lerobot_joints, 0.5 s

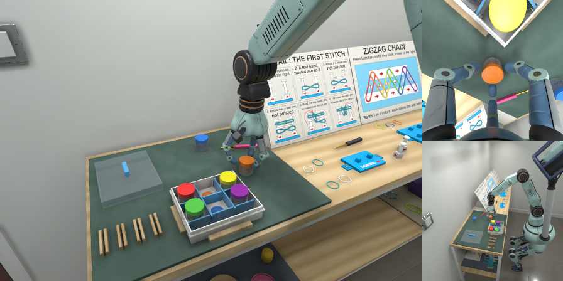R joints -3 15 110 -1 44 -6, 428 21 55, 1 -1 -100, 98 18 1, 52, tips 0 -34 147, 29 17 147, -29 17 147. Torso joints 161. Base. Camera -40 334 440, 79 -35 -51, -41 -91 0
{"j1.pos": -3.0, "j2.pos": 14.5, "j3.pos": 110.3, "j4.pos": -1.4, "j5.pos": 43.5, "j6.pos": -6.3, "grip.pos": 36, "thumb_x.pos": 0.0, "thumb_y.pos": -34.1, "thumb_z.pos": 146.6, "index_x.pos": 29.3, "index_y.pos": 16.8, "index_z.pos": 146.7, "middle_x.pos": -29.4, "middle_y.pos": 16.8, "middle_z.pos": 146.6, "t1.pos": 161.2, "forward.pos": 0.0, "left.pos": 0.0, "turn_left.pos": 0.0}

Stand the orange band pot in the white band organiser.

{"j1.pos": -3.0, "j2.pos": 14.5, "j3.pos": 110.3, "j4.pos": -1.4, "j5.pos": 43.5, "j6.pos": -6.3, "grip.pos": 17, "thumb_x.pos": 0.0, "thumb_y.pos": -24.9, "thumb_z.pos": 146.6, "index_x.pos": 22.4, "index_y.pos": 12.2, "index_z.pos": 146.7, "middle_x.pos": -21.8, "middle_y.pos": 12.0, "middle_z.pos": 146.2, "t1.pos": 161.2, "forward.pos": -0.1, "left.pos": 0.1, "turn_left.pos": 0.0}
